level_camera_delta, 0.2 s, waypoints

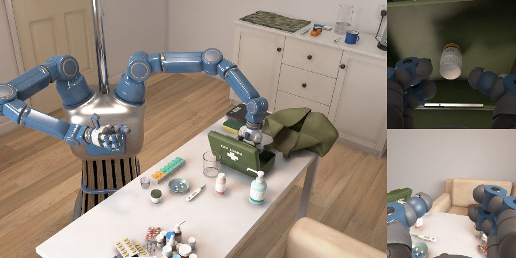R -241 826 1290, 90 -26 -36, -37 2 -93, 44, tips 0 -34 116, 15 33 117, -15 33 117. L 277 1032 1525, -10 99 -4, 80 6 -60, 37, tips 0 30 108, 15 -29 109, -16 -30 109. Camera 1108, 2 52 85, 100 -3 0

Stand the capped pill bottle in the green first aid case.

R500500500500500500501t500499500i500500500m499501500 L500462500500500500499t500501500i500500500m500500500
